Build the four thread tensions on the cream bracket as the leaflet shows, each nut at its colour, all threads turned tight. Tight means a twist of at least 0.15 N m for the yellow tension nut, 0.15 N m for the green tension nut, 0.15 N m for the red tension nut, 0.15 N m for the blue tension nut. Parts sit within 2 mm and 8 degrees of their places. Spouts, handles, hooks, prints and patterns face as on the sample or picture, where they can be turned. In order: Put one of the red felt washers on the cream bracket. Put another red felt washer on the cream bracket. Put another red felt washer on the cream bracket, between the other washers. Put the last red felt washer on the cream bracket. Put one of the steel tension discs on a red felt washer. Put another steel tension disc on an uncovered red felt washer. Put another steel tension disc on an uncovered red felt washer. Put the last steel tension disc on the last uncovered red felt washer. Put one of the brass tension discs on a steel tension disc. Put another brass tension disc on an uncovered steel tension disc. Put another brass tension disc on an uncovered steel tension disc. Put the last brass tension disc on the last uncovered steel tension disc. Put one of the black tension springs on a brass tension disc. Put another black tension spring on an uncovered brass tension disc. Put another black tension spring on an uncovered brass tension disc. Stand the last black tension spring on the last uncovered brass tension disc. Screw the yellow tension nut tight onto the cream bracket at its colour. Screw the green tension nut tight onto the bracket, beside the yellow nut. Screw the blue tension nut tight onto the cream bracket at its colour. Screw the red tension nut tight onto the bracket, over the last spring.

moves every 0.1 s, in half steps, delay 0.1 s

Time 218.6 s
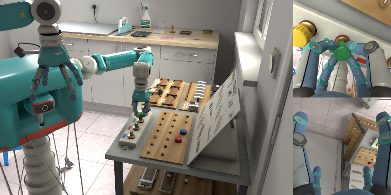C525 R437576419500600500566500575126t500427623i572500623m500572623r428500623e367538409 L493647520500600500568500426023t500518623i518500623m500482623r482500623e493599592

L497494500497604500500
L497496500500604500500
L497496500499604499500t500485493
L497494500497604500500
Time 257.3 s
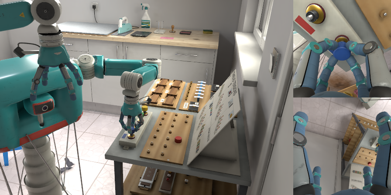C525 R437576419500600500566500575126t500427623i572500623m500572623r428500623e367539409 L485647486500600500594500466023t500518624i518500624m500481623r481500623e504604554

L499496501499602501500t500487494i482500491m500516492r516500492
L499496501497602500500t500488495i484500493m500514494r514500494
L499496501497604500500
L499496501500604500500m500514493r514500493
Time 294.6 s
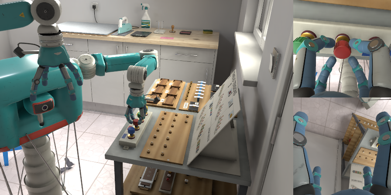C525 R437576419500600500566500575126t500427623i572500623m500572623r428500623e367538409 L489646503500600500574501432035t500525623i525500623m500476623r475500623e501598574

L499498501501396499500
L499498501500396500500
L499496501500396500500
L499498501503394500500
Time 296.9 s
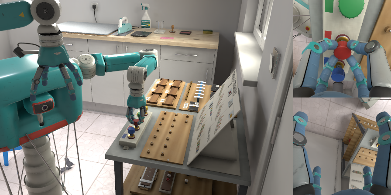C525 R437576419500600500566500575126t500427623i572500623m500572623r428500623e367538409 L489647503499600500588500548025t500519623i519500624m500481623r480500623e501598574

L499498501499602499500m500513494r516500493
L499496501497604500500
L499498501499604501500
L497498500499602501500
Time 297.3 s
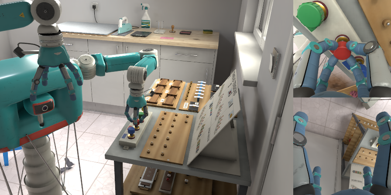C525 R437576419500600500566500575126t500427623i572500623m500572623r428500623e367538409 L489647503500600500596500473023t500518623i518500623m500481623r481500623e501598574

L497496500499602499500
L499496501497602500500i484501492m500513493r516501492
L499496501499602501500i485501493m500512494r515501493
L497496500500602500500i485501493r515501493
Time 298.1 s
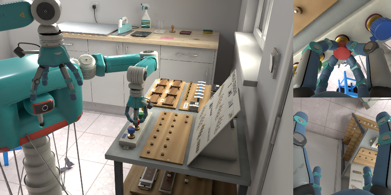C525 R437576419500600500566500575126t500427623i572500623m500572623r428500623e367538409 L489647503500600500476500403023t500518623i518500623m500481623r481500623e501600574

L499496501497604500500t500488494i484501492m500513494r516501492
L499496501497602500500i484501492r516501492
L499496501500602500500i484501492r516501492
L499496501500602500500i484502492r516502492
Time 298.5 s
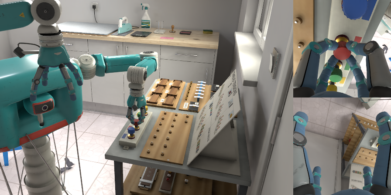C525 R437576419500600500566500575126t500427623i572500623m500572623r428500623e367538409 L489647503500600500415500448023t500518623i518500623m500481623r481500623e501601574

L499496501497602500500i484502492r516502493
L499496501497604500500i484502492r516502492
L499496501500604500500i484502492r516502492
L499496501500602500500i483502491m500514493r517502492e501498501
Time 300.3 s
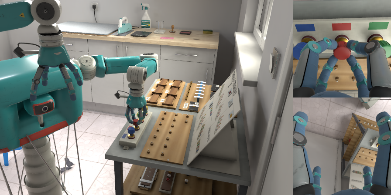C525 R437576419500600500566500575126t500427623i572500623m500572623r428500623e367539409 L489646503500600500452499588029t500521623i521500624m500478623r478500624e501602573

L493436502t500518499i518500499m500482500r482500499
L483418504t500515499m500485500
Re500498500 L471412509t500509500i511500500e498452493
L462416512i505500500e493436499
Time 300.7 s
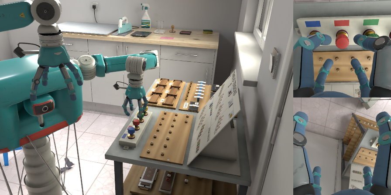C525 R437576419500600500566500575126t500427623i572500623m500572623r428500623e367539409 L487632503500600500452500588061t500538623i536500623m500463623r463500623e501594572

L460426512e493444496
L464438510e493456496
L474454508e493466499
L482468505e496478499
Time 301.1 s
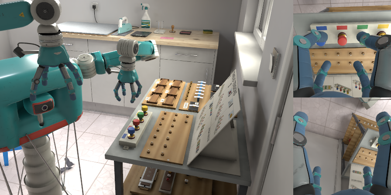C525 R437576419500600500566500575126t500427623i572500623m500572623r428500623e367538409 L479617506500600500452500588065t500540623i540500623m500461623r460500623e499584572

Le497488497
L496494502
hold
hold
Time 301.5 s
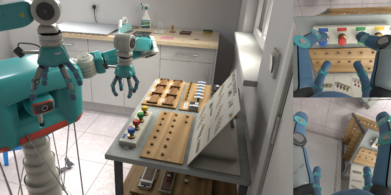C525 R437576419500600500566500575126t500427623i572500623m500572623r428500623e367538409 L477614506500600500452500588065t500540623i540500623m500461623r460500623e499582571

hold
hold
hold
hold
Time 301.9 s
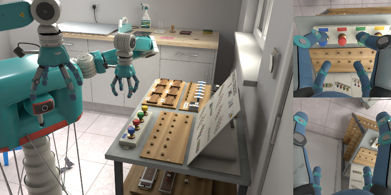C525 R437576419500600500566500575126t500427623i572500623m500572623r428500623e367538409 L477614506500600500452500588065t500540623i540500623m500461623r460500623e499582571

hold
hold
hold
hold
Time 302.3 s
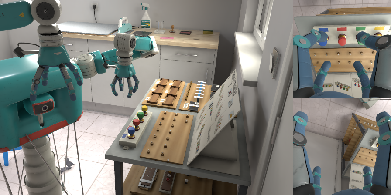C525 R437576419500600500566500575126t500427623i572500623m500572623r428500623e367538409 L477614506500600500452500588065t500540623i540500623m500461623r460500623e499582571

done
